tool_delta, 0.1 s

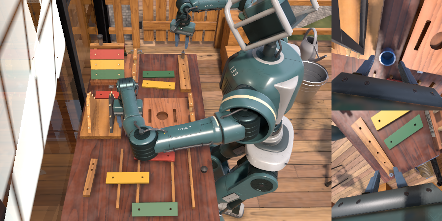R 95 950 1354, 0 100 0, -95 0 32, 38. L -130 1033 909, 0 100 0, 100 0 2, 67. Base. Camera 1098, 1 72 69, 100 -2 0

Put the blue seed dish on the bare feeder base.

L500500521500500500500 B500500500
